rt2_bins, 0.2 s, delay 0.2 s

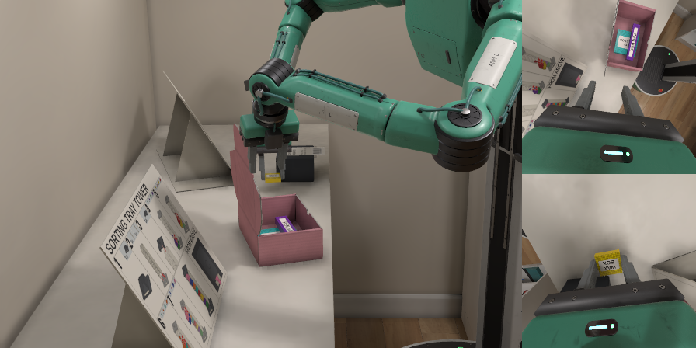R 447 -366 44, -1 -1 -100, 97 -25 -1, 44. L 600 181 271, -2 -38 -92, -100 0 2, 50. Base. Camera 980 1708 812, -22 -92 -34, -97 24 -3

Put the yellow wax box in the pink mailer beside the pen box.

0 129 132 136 128 128 128 162 128 128 128 128 128 128 139 128 128 128
